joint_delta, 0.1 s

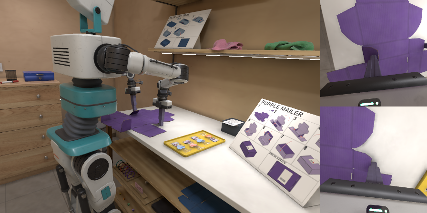R joints 80 14 -105 74 85 -71 62, 501 -60 16, 0 0 -100, 0 -100 0, 0. L joints 79 46 -97 87 92 -67 40, 501 216 52, 0 -20 -98, 0 -98 20, 0. Torso joints 409. Base. Camera -373 -859 459, 71 66 -26, 69 -72 5

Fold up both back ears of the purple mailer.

R503501501503502497501500 L499484475489503527503500 T497 B500500500
